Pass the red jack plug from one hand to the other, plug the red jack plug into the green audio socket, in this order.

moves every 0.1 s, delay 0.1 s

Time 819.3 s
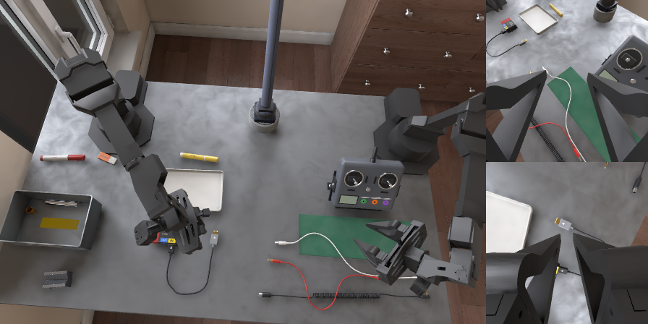C567 R484719292536593499513493401014 L570699286438564546567513573048

R553527478502518494500 L478514469514483511500
R550527478501515495500 L480513471513484510500
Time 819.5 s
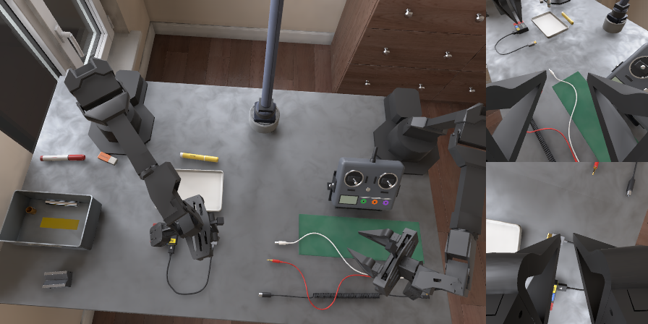C567 R491724289538592496502495400014 L567702282431556545560509580048

R547527478501513495500 L483511475511486509500
R546526479500511496500 L485509478510488508500
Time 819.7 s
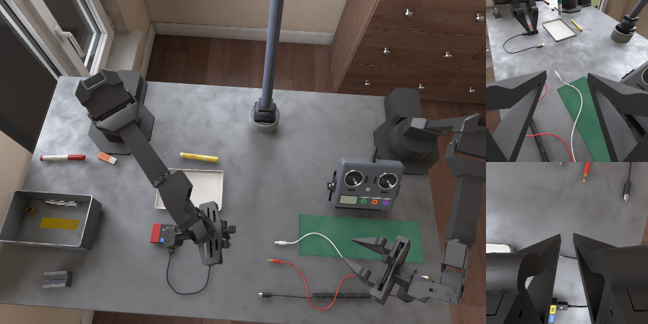C567 R498730286540592495494497400014 L564705278425550544553506585048

R543524481500510496500 L488505481508490507500
R539521484500509496500 L490503484506491506500
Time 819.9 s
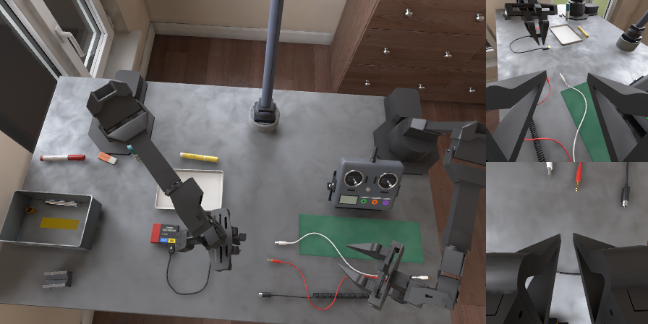C567 R504735283540591493488498401014 L562707276421545542548502588048

R533515487500507496500 L492499487504493505500
R525509489499505497500 L494498490502495504500
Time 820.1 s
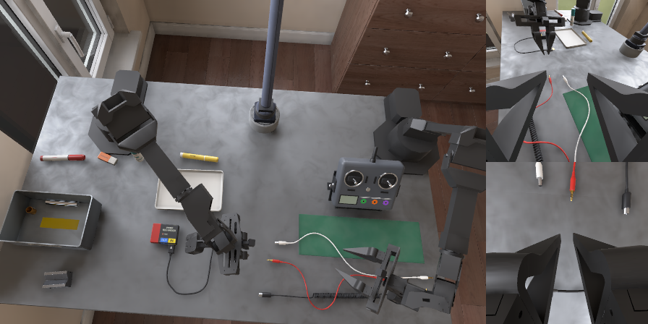C567 R509739282541591493484499401014 L561708274419542540545500589048

R517502491
R511497494 L498495495500498502500
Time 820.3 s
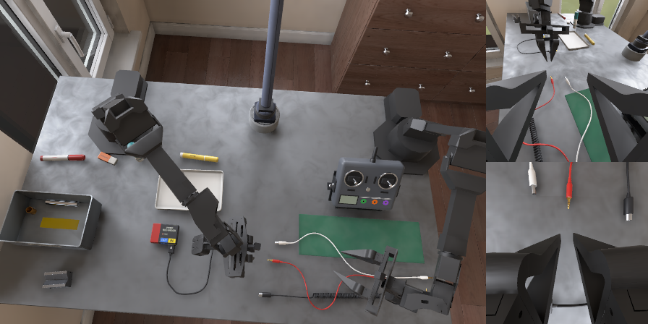C567 R512741281541591492482500402014 L560709273418540540543500590048

hold
hold
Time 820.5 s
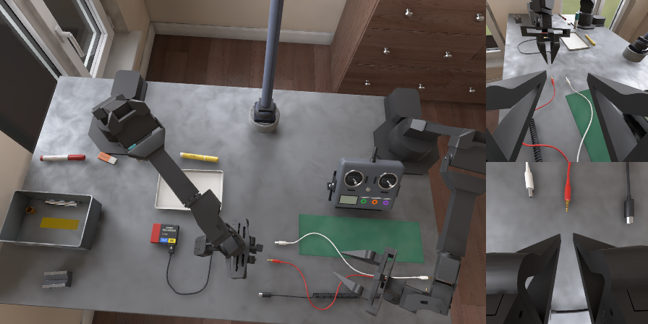C567 R513742280541591492482500402014 L560709273417540540543499590048

hold
R506492496498501498500
R509493495498502498500
R514495494499503498500
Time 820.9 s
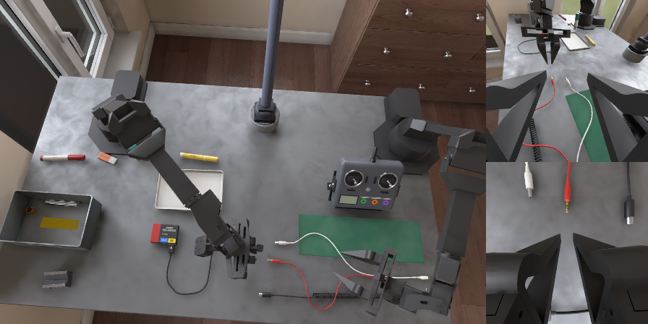C567 R513742280541591492481500402014 L560709273417540540543499590048

R519498494499505498500
R523501496499506498500
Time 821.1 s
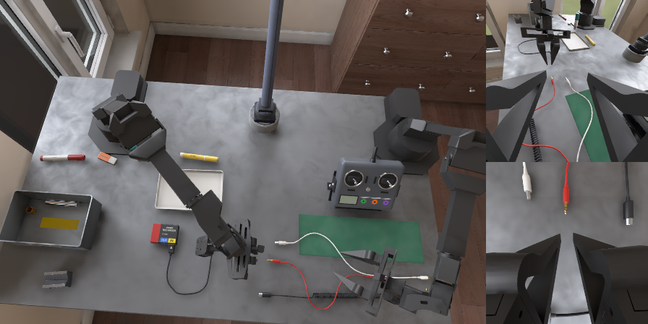C567 R514742279542590491479500402014 L560709273417540540543499590048

R525504497499506498500
R524505497498505498500
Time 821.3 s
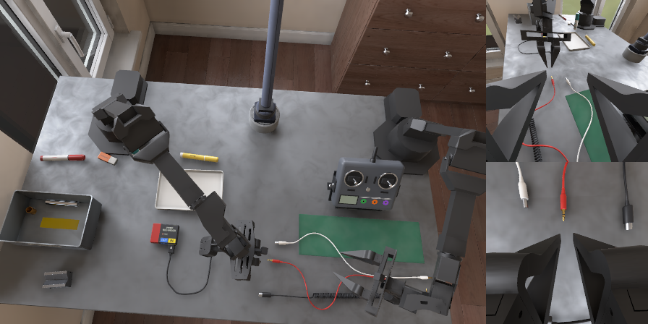C567 R517744279541591490476500403014 L560709273417540540543499590048

R521504496498504498500
R516502496
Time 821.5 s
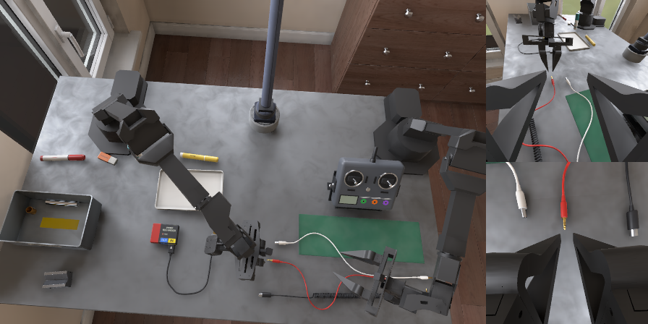C567 R520746279541590489473501404014 L560709273417540540543499590048

R512500495
R509497496
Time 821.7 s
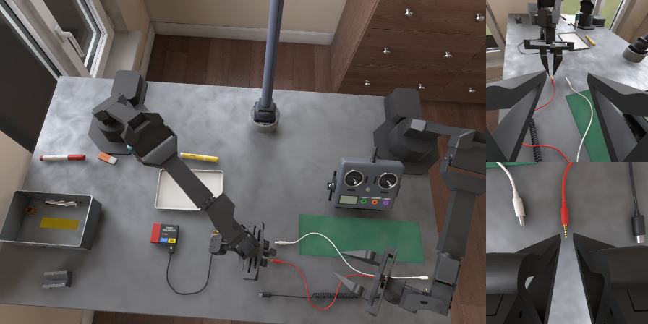C567 R522748279541591488472501404014 L560709273417540540543499590048

R507495496
hold
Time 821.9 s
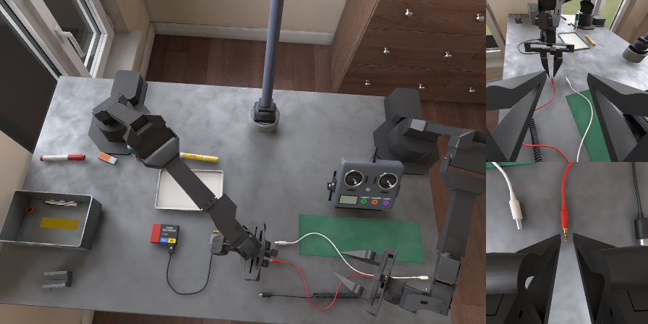C567 R522749278541591488472500404014 L560709273417540540543499590048

hold
hold
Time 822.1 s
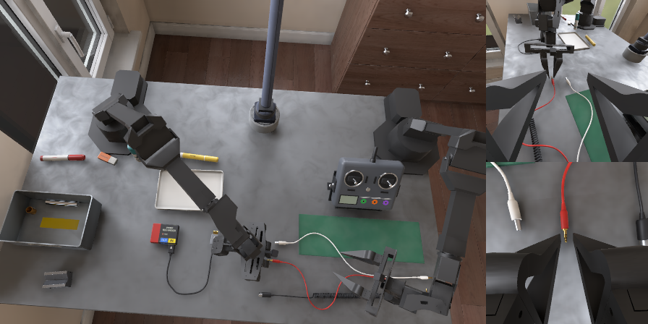C567 R523749278541590488472500404014 L560709273417540540543499590048

R504492499499500499486
R503494500499499499500
hold
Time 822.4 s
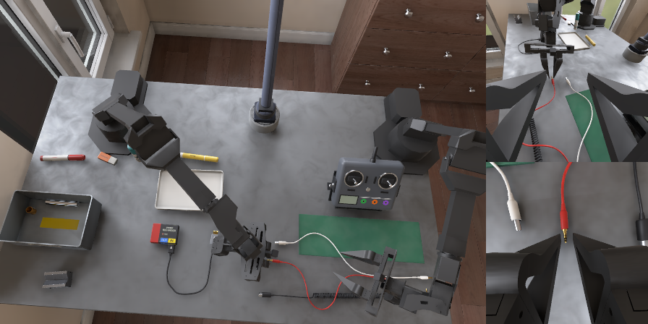C567 R523749278541591488472500404005 L560709273417540540543499590048

hold
hold
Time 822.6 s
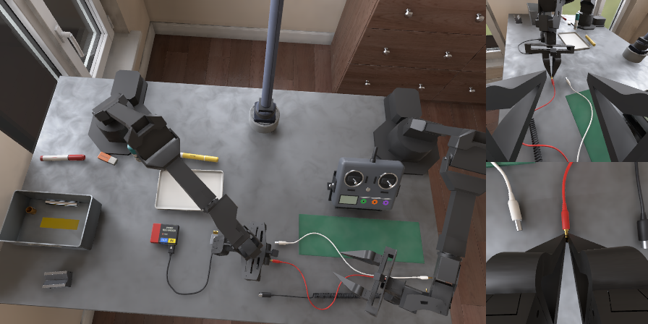C567 R523749279541591489472500404002 L560709273417540540543499590048

R504482499498501497500
R506470500498502494500
R511452501496504491500
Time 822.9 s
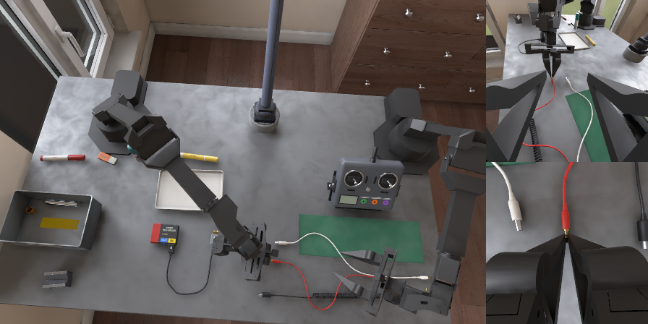C567 R523749278541591488472500404002 L560709273417540540543499590048

R516434502494505487500 L498495497
R524418504491507483500 L494499500
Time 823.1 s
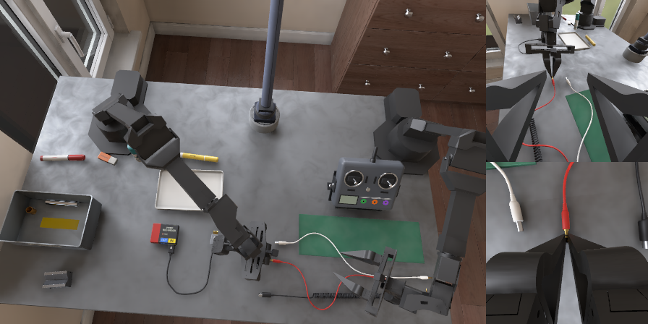C567 R523749279542590488470502405002 L560709273417540540543499590048

R531411506488508479500 L488505504500500501500
R536416508488510477500 L481512508
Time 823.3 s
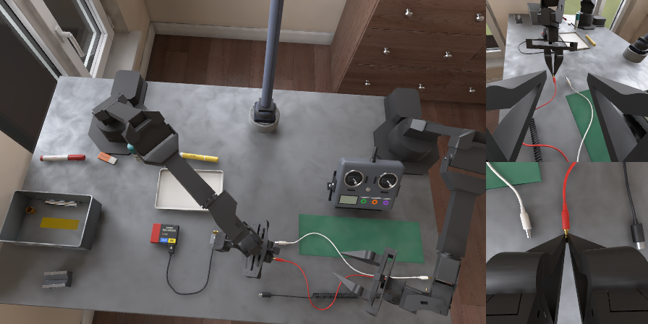C567 R526741280547587484466501406002 L559709273417540539542499591048

R536424509489510477500 L476518511500501502500
R531434508490508480500 L476518511
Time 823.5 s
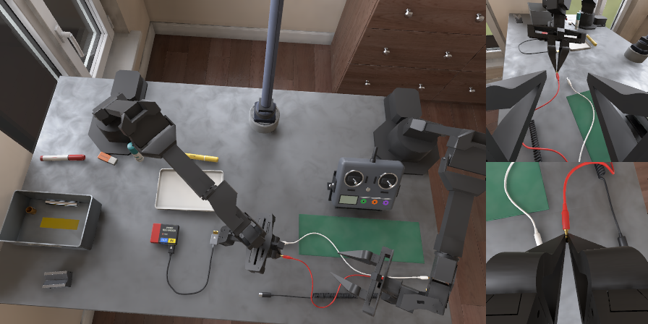C567 R531733281554581477461500408002 L557712274417540539543499590048

R523442506491506484500 L479514509
R514451503 L485507506
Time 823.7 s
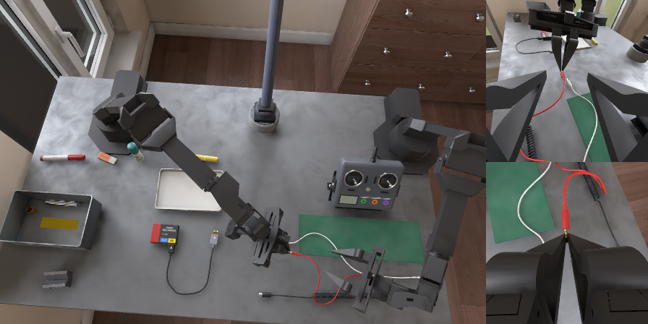C567 R536729282560575472457501410002 L553715276417539540543500590048

L491502503
hold
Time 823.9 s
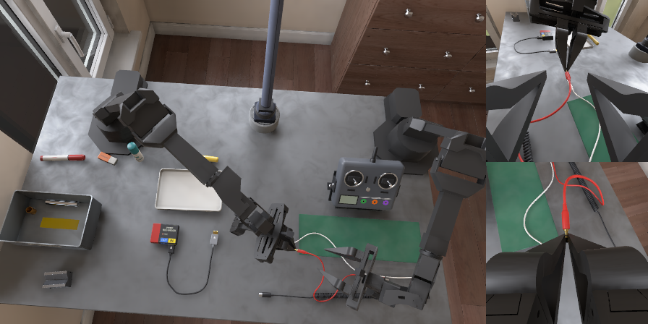C567 R538727282562573470455500411002 L551717277417539540543500590048

hold
L496497502499498502474
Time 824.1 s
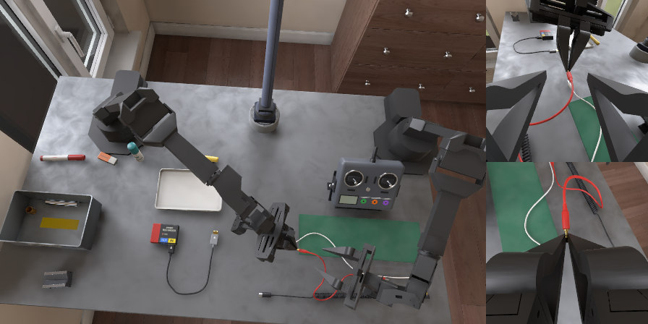C567 R538726282562572469455500411002 L551717277417539540543499590048

L495497504498495502500
L491500508497491502500
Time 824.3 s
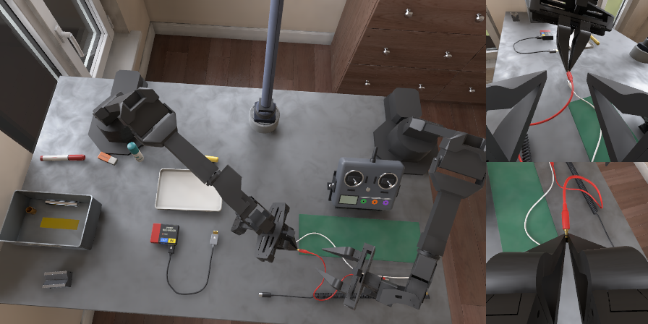C567 R538726282562572469455500411002 L551718277417539539542499591038

L489500511496487503500
L486494512494487503500
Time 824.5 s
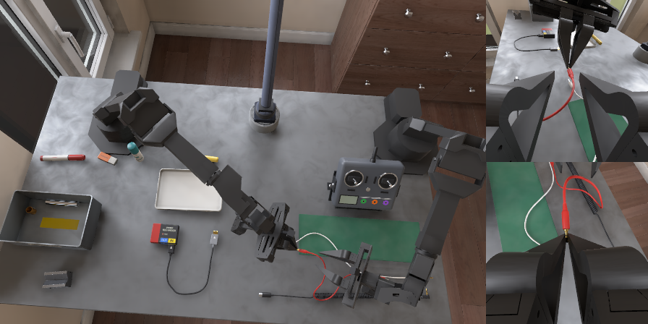C567 R538726282562572469455500411002 L550722278415539536538498592022

L486491510494490503500
L487493505496494502500
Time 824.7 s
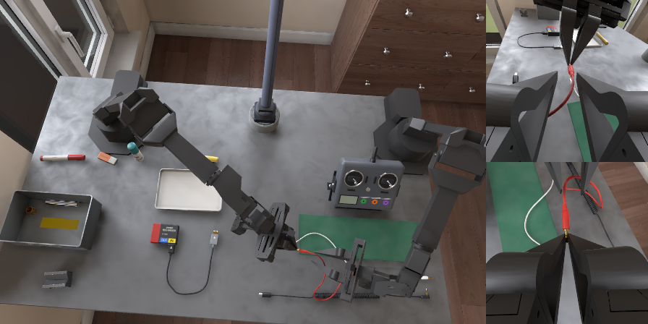C567 R538726282562572469455500411002 L548724280413539529531499595022

L488496501497497502500
L492494499
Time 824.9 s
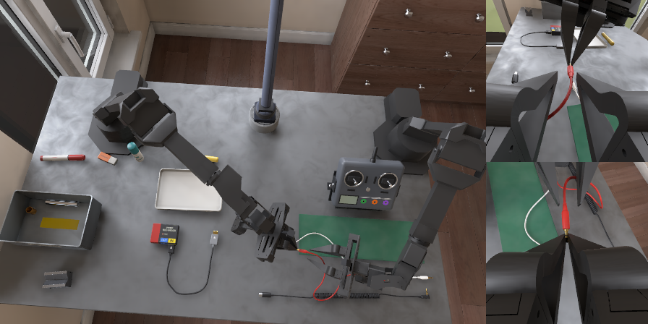C567 R538726282562572469455500411002 L546726281412539527529499596022

hold
hold
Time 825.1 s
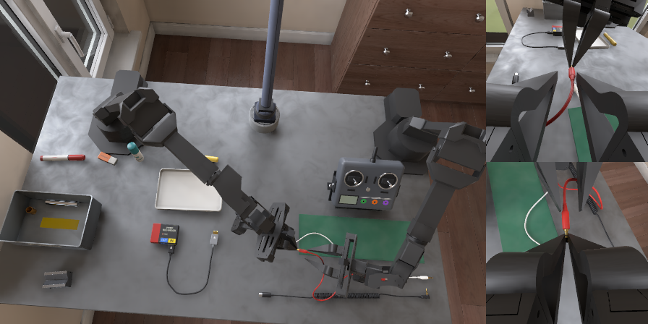C567 R538726282562572469455500411002 L545726280411539526528501596022

hold
L497496501
L497498503500500501500
L496499505
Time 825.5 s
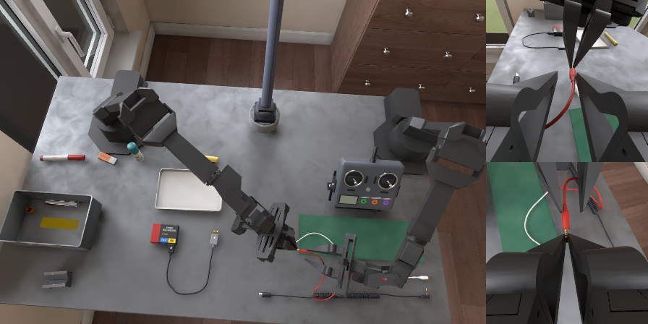C567 R538726282562572469455500411002 L545726280411539525528501596022

L495500506501500501500
L495499506
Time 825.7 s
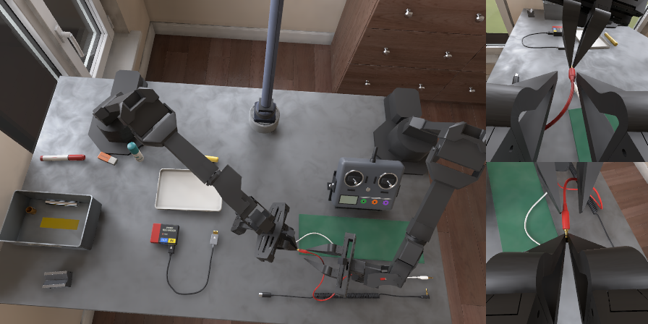C567 R538726282562572469455500411002 L545726281411539526528501596022

L494499505
L495499504
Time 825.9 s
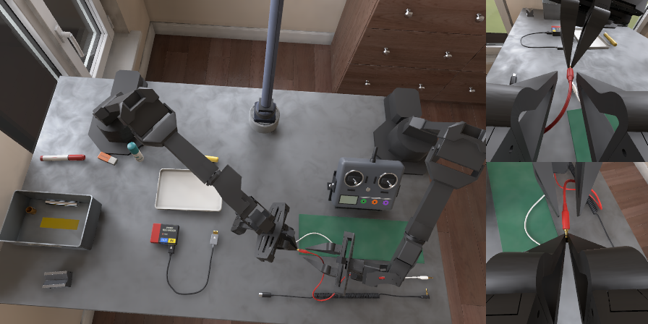C567 R538726282562572469455500411002 L544727282411538526528500596022

L496498504500500502500
hold
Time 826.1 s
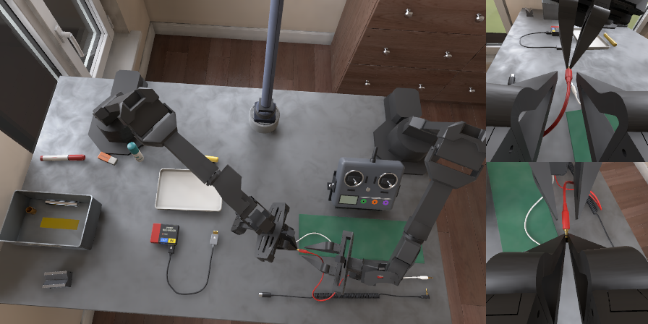C567 R538726282562572469455500411002 L544727282411538526528500596022

hold
hold
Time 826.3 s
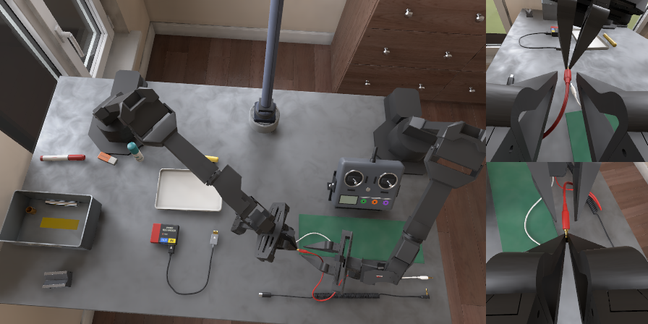C567 R538726282562572469455500411002 L543727283411538526528500596022

L498497501500500501478
hold
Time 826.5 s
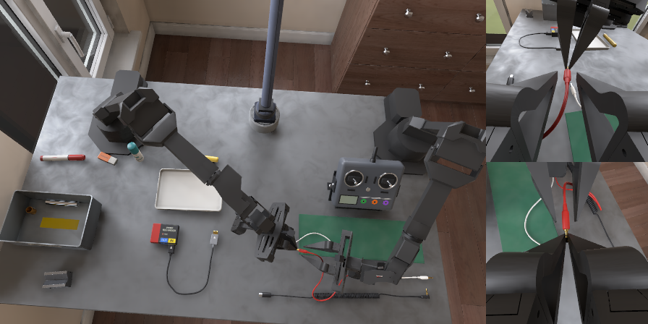C567 R538726282562572469455500411002 L543727283411537526528500596022

hold
hold
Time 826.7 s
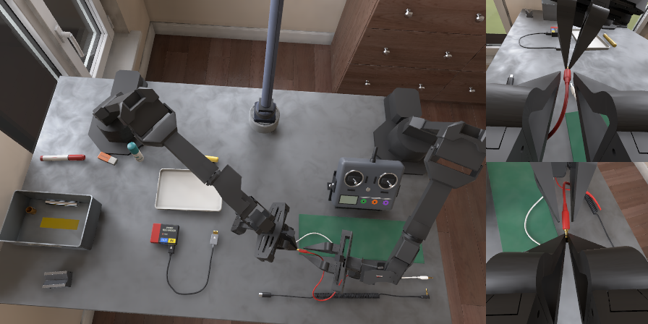C567 R538726282562572469455500411002 L543727283411537526528500596008

hold
hold
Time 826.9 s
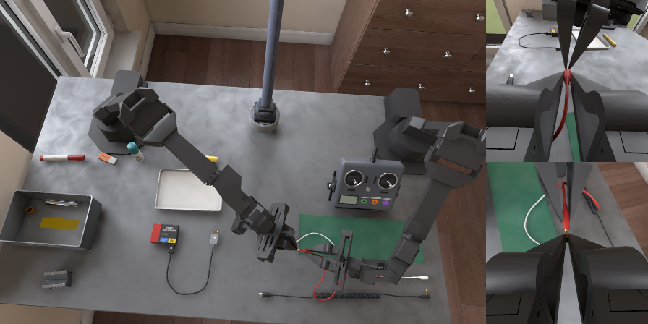C567 R538726282562572469455500411002 L543727283411537526528500596007

hold
hold
R503464500496500494523
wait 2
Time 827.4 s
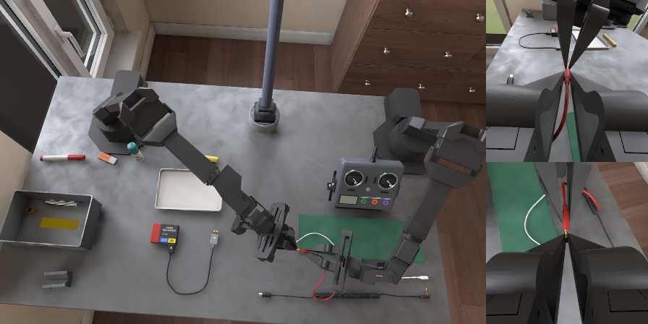C567 R538726282562572469455500411007 L543727283411537526528500596007

R502464500496500495500
hold
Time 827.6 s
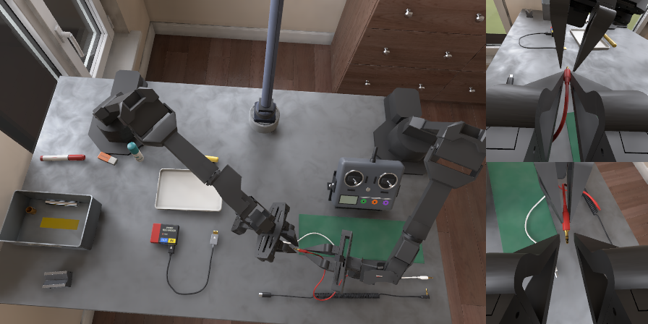C567 R538726282562572469455501411025 L543727283411537526528500596007

hold
R499463500
R493462500496501495500
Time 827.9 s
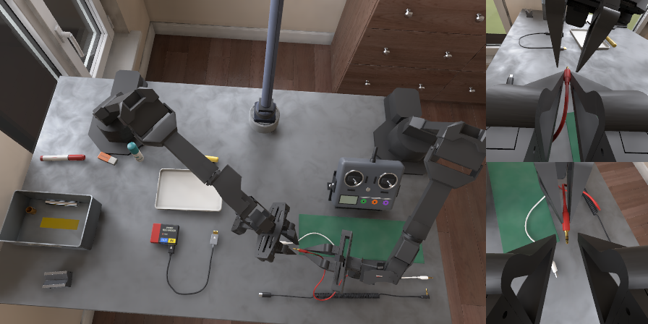C567 R538726282562572469455500411025 L543727283411537526528500596007

R485457502
R475451504
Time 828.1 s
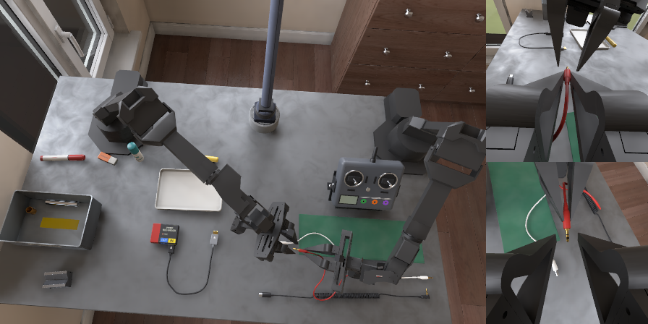C567 R537726283562572469455501411025 L543727283411537526528500596007

R464445506 L500495500499501501500
R454441508495501495500 L502492499498503501500
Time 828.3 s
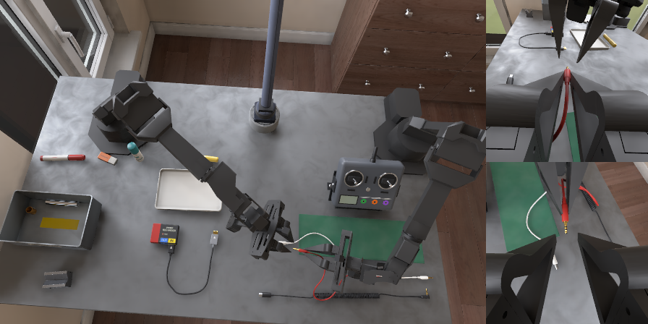C567 R532723284562572469455501411025 L543727283411537526528500596007

R446440508496501496500 L506490499497506500500
R441441507 L510488499495511500500
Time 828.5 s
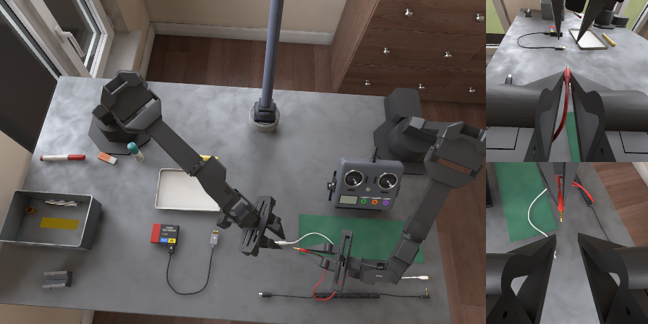C567 R525718286562572469455500411025 L544727284412538528530500595007

R442445506 L515488501494515499500
R446450506 L519488504493519498500
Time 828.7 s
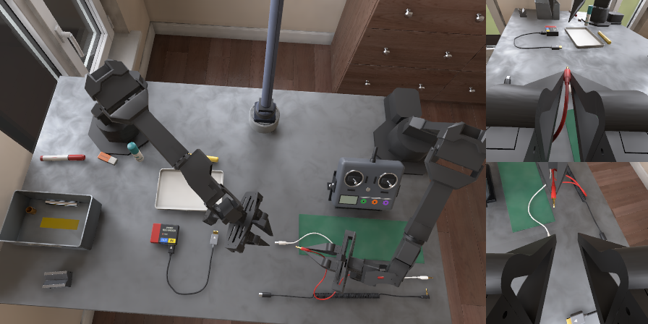C567 R516714287562572468455500411025 L546726284414539533537502593007

R455456505497501497500 L523488506492522497500
R467462504 L525489507491524496500
